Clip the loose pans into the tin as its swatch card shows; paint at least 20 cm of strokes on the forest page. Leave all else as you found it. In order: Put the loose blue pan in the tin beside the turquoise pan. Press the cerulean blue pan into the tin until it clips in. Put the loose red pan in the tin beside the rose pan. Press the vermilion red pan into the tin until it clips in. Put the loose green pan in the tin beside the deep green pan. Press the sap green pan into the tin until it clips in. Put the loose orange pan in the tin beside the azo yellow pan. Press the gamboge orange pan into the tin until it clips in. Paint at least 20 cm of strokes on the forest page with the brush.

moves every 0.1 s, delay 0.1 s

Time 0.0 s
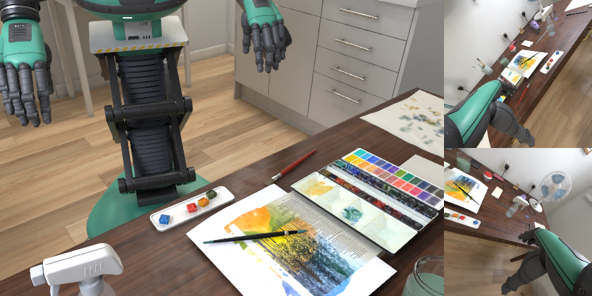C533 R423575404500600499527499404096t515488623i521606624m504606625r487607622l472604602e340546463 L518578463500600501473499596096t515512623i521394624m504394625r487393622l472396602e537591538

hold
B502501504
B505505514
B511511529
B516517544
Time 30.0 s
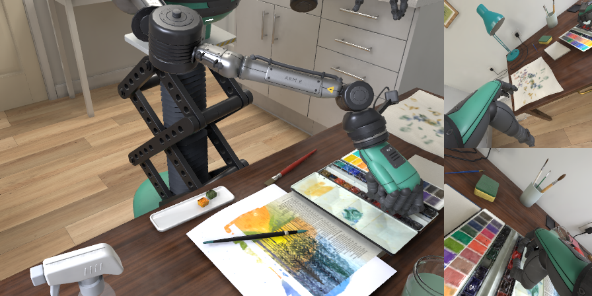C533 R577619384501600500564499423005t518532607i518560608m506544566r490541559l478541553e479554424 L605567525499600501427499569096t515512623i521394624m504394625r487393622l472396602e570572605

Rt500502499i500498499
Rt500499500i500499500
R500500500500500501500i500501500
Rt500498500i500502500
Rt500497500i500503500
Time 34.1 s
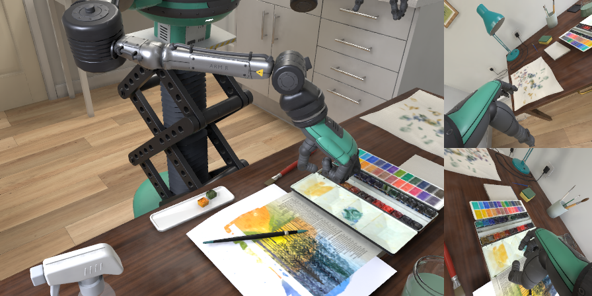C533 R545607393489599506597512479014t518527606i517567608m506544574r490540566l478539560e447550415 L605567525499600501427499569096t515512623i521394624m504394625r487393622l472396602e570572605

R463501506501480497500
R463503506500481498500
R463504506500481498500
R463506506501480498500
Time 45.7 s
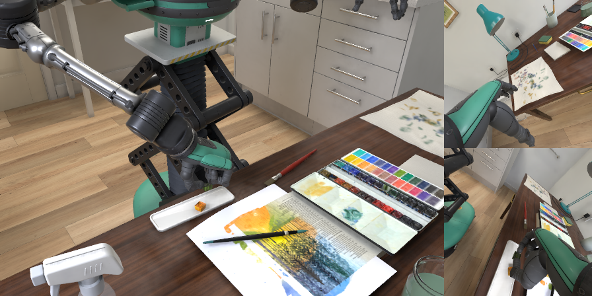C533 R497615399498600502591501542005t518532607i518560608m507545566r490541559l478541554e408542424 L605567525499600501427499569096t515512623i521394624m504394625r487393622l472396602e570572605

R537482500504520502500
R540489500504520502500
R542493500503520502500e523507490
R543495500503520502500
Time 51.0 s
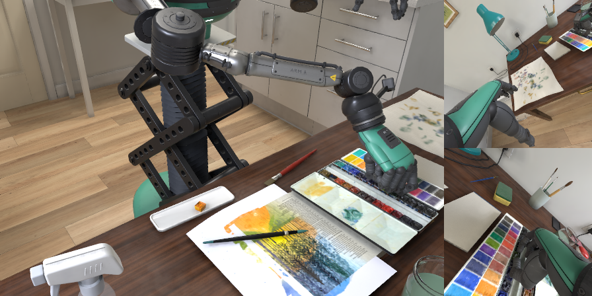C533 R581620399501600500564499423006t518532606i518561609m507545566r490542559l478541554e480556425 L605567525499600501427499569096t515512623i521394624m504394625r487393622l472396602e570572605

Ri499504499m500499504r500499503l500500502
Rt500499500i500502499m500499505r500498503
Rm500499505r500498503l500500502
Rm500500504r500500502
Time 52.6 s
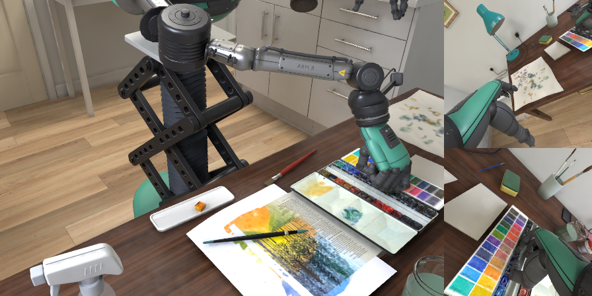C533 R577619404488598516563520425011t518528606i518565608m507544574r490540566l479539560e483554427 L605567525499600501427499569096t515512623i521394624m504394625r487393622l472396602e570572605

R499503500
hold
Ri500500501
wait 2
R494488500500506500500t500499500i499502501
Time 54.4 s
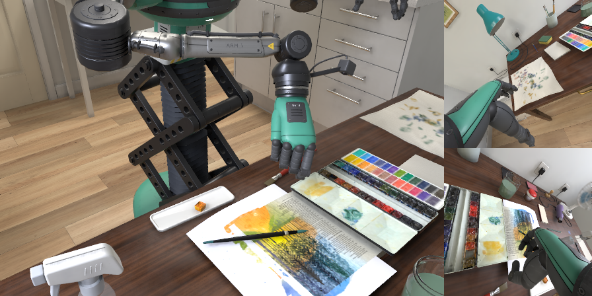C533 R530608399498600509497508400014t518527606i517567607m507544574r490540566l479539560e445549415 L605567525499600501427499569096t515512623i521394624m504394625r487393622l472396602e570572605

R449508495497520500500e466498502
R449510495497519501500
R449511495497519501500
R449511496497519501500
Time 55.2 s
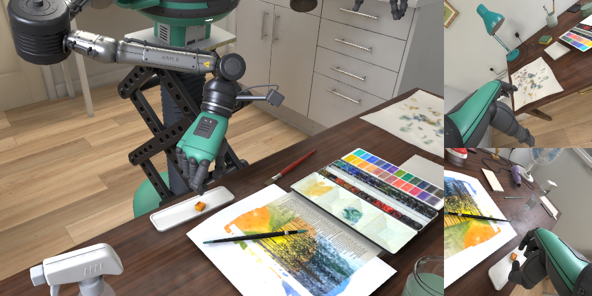C533 R491616395501600501448501414014t518527606i517567607m507544574r490540566l479539560e421547418 L605567525499600501427499569096t515512623i521394624m504394625r487393622l472396602e570572605

R494501500
hold
hold
hold
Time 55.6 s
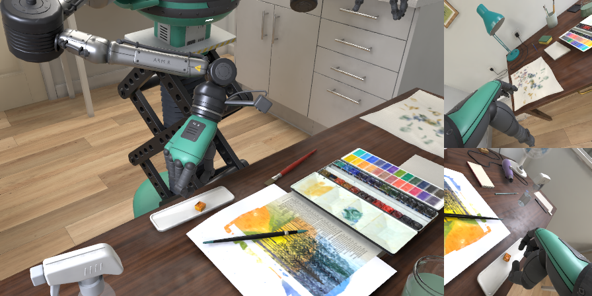C533 R489616395500600500446500416014t518527606i517567607m507544574r490540566l479539560e420547419 L605567525499600501427499569096t515512623i521394624m504394625r487393622l472396602e570572605

R502509499
R503517497
R503521498
R502517498
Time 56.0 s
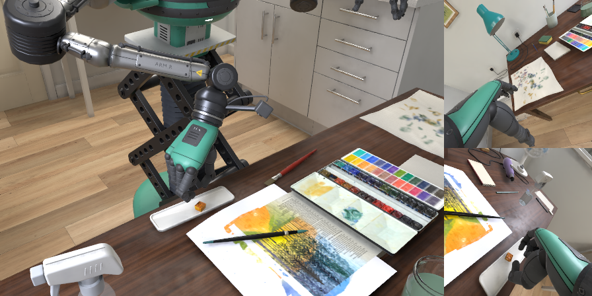C533 R489620394500600500446500416014t518527606i517567607m507544574r490540566l479539560e422549419 L605567525499600501427499569096t515512623i521394624m504394625r487393622l472396602e570572605

R501514500
R501511500
R500507500
hold
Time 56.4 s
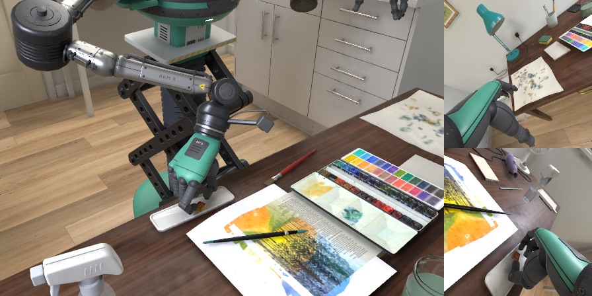C533 R490626394500600500446500416014t518527606i517567607m507544574r490540566l479539560e423551419 L605567525499600501427499569096t515512623i521394624m504394625r487393622l472396602e570572605

R500501500
Rt500503500i500498500
Rt500505500i501495500
hold
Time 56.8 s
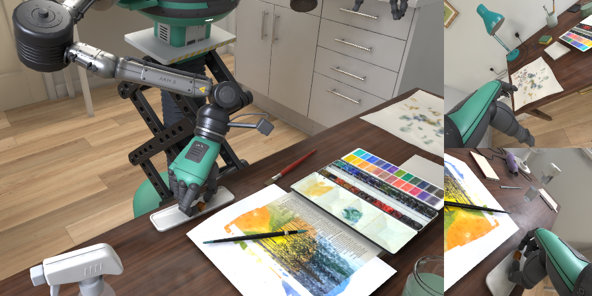C533 R490627394500600500446500416012t518528606i517566607m507544574r490540566l479539560e424551419 L605567525499600501427499569096t515512623i521394624m504394625r487393622l472396602e570572605

Ri501495500
Rt500502500i500495500
Ri500495500
Rt500498500i500499500
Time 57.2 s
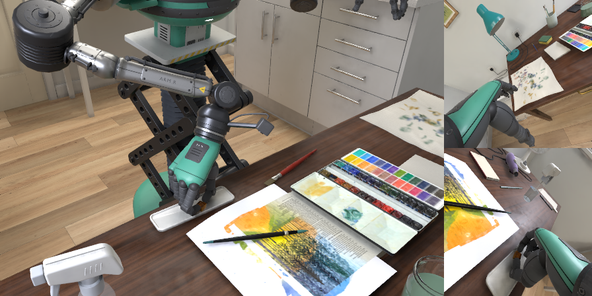C533 R490627394500600500446500416005t518532607i518560608m507544574r490540566l479539560e424551419 L605567525499600501427499569096t515512623i521394624m504394625r487393622l472396602e570572605

Rt500501498i500498498m500500499r500500498l500500498
Rm500500497r500500497l501500497
Rt500504499i500497499r500500497
Rm500500497r500500497l501501497
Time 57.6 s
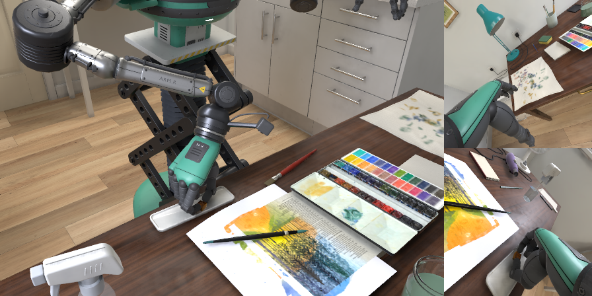C533 R490627394500600500446500416005t518531606i518560607m507544572r490540564l479539558e424551419 L605567525499600501427499569096t515512623i521394624m504394625r487393622l472396602e570572605

Rt500502499m500500497r500500497
Rt500502499m500500497l500500498
R499500500m500500497r500501498l500501498
R499497500
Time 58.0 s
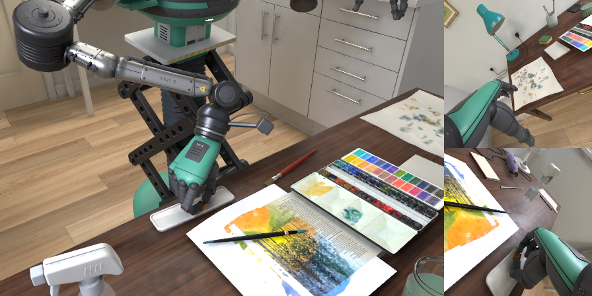C533 R490626394500600500446500416005t518532606i518560608m507544569r490540561l479540555e424551419 L605567525499600501427499569096t515512623i521394624m504394625r487393622l472396602e570572605

R500492500e500493498
R503482500501497499500e498489498
R507472501501493499500r500501499e494489499
R513468503502487498500
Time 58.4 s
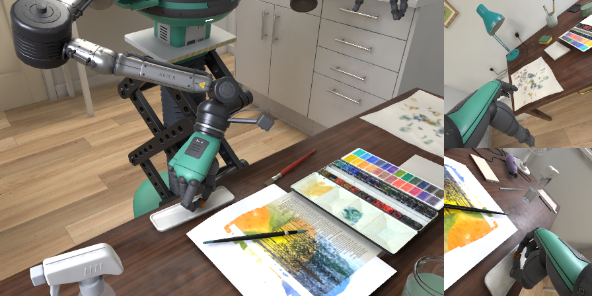C533 R490623394500600500447500415005t518532607i518560608m507544567r490541560l479541554e423549418 L605567525499600501427499569096t515512623i521394624m504394625r487393622l472396602e570572605

R518470504503483497500
R523476504503481496500
R528482505503481496500
R532488507503481497500
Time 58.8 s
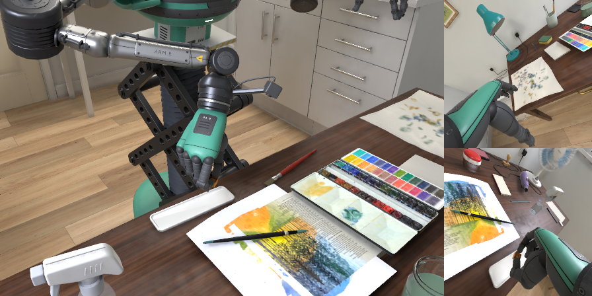C533 R499611396504600504469505405005t518532607i518560608m507544567r490541559l479541554e421545418 L605567525499600501427499569096t515512623i521394624m504394625r487393622l472396602e570572604

R535492507503480497500
R536495508503480496500
R536496508503481496500
R536497508503481496500
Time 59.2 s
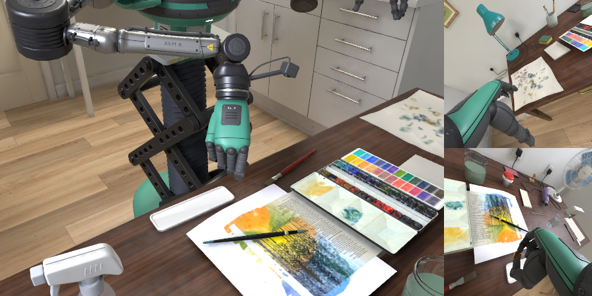C533 R511608399506599510494510401005t518532607i518560608m507544567r490541559l479541554e425546417 L605567525499600501427499569096t515512623i521394624m504394625r487393622l472396602e570572604

R536498508503481496500e516500496
R536500508503480496500
R536501507503480496500
R535504508503481496500
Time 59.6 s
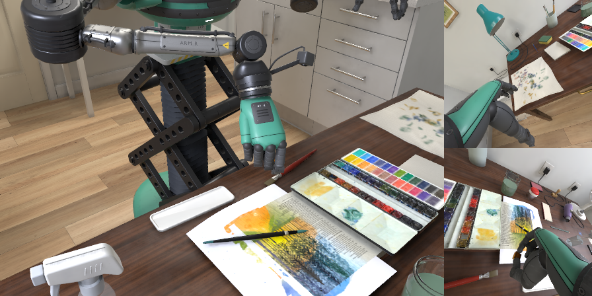C533 R528607403507598516525514404005t518532607i518560608m507544567r490541559l479541554e434547415 L605567525499600501427499569096t515512623i521394624m504394625r487393622l472396602e570572605

R536504508503481496500
R536505508503481496500
R536506508503481496500
R534509508503482496500
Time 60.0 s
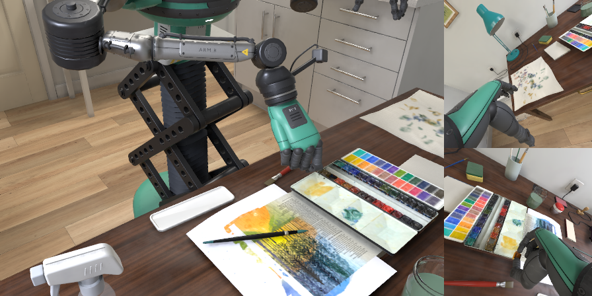C533 R542609406506597522550516415005t518532607i518560608m507544567r490541559l479541554e442550415 L605567525499600501427499569096t515512623i521394624m504394625r487393622l472396602e570572605

R532511507502484496500
R526514506501490498500
R520515505501496499500
R511510503e511502502
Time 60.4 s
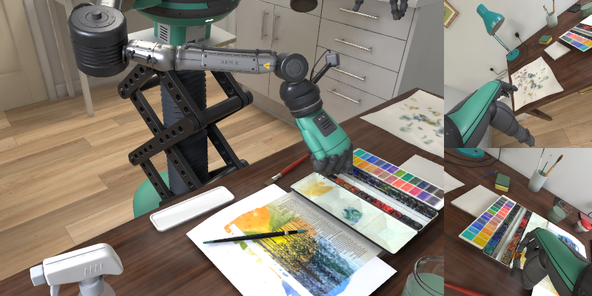C533 R554614409505596526566517427005t518532607i518560608m507544567r490541559l479541554e451554416 L605567525499600501427499569096t515512623i521394624m504394625r487393622l472396602e570572605

hold
R500499500
hold
hold
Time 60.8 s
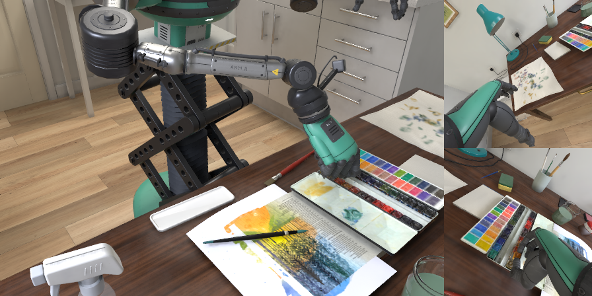C533 R556616409505596527566517427005t518532607i518560608m507544567r490541559l479541554e453553416 L605567525499600501427499569096t515512623i521394624m504394625r487393622l472396602e570572605

hold
hold
R501502501
R502504501
R502505501
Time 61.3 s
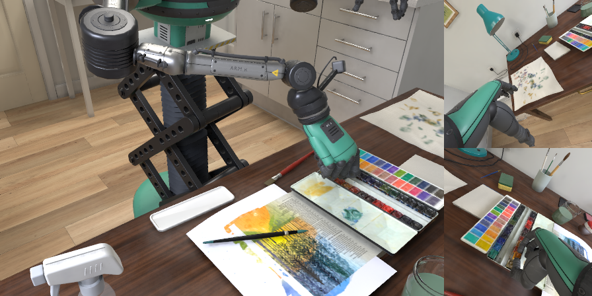C533 R557616409505596527566517427005t518532607i518560608m507544567r490541559l479541554e453554416 L605567525499600501427499569096t515512623i521394624m504394625r487393622l472396602e570572605

R501504500
R500504500
R500504500
R500503500
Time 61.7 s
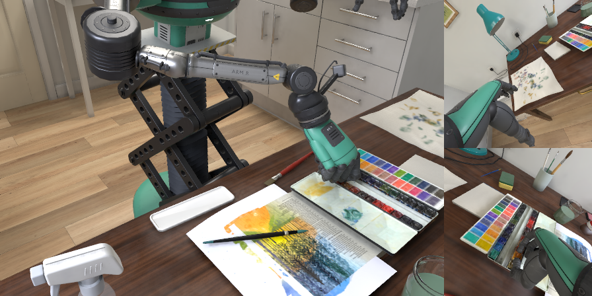C533 R557618409505596527566517427005t518532607i518560608m507544567r490541559l479541554e453554416 L605567525499600501427499569096t515512623i521394624m504394625r487393622l472396602e570572605

R500502500
R499501499
R499500498499500500500
R499500498498501500500
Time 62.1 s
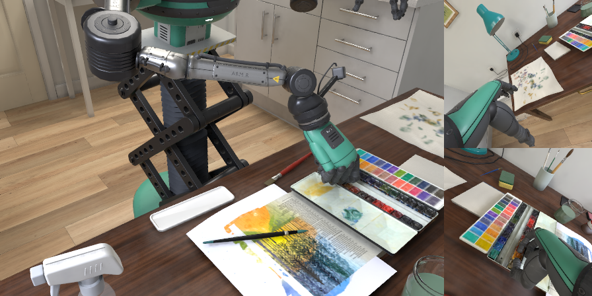C533 R557619409505596527566517427005t518532607i518560608m507544567r490541559l479541554e454555417 L605567525499600501427499569096t515512623i521394624m504394625r487393622l472396602e570572605

R499500499496501501500
R499500501491501502500
R500501502485501503500
R501501503483501503500
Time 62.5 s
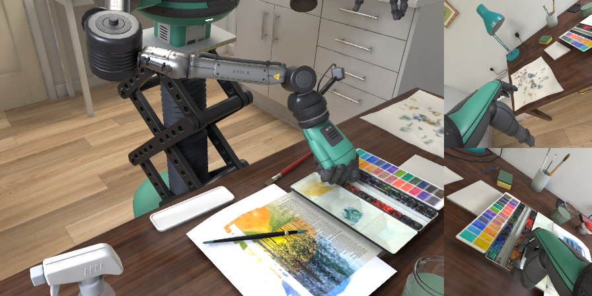C533 R557619409503599515564509424005t518532607i518560608m507544567r490541559l479541554e454555417 L605567525499600501427499569096t515512623i521394624m504394625r487393622l472396602e570572605

R501501503484501503500
R500500501490500502500
hold
R500499500
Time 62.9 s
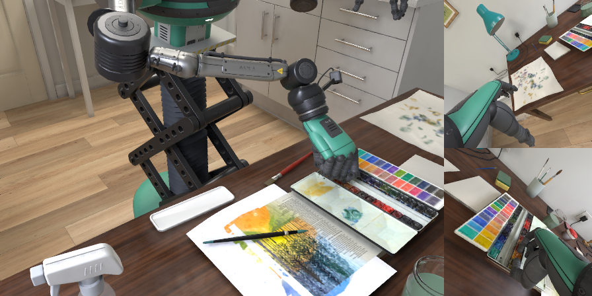C533 R557620409501600500564499423005t518532607i518560608m507544567r490541559l479541554e457556417 L605567525499600501427499569096t515512623i521394624m504394625r487393622l472396602e570572605

hold
hold
hold
Rt499501499i500498499
Rt499500500i500499500
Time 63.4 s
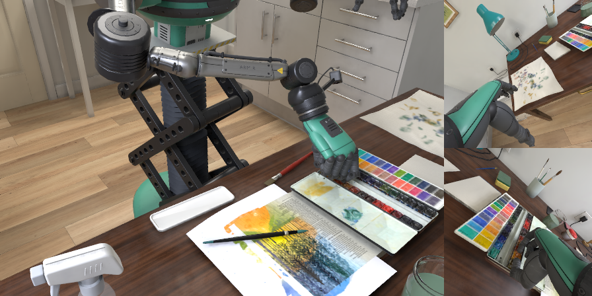C533 R557620409501600500564499423005t518532607i518560608m507544567r490541559l479541554e457555417 L605567525499600501427499569096t515512623i521394624m504394625r487393622l472396602e570572605

Rt500499500i500501500
Rt501498500i500502500
Rt501497500i500503500
Rt500498500i499504500m500500503r500500502l500499502
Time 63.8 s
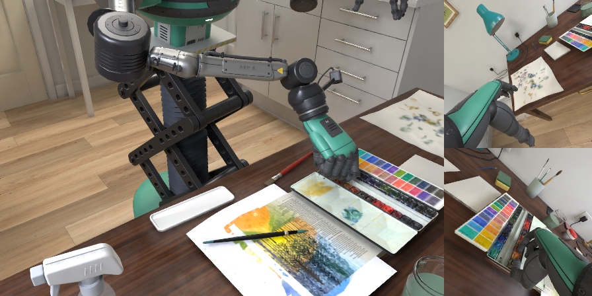C533 R557620409501600500564499423006t518531607i518561608m507544567r490541559l479541554e457555417 L605567525499600501427499569096t515512623i521394624m504394625r487393622l472396602e570572605

Rm500500505r500500503l500499504
Rm500500506r500500504l500499504
Rl501499503
Rr500500502l500500502
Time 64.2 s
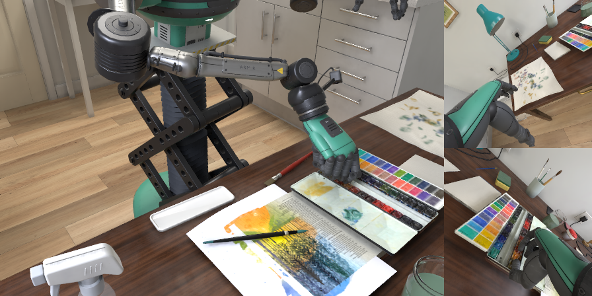C533 R557620409501600500564499423010t518529607i517565608m507543572r490541563l478539558e457555417 L605567525499600501427499569096t515512623i521394624m504394625r487393622l472396602e570572605

R499498501502500502500m500500501r500500502
R497494502506500505500l500500501
R495492505509500507500r500499501
R493495508510500508500r500499501
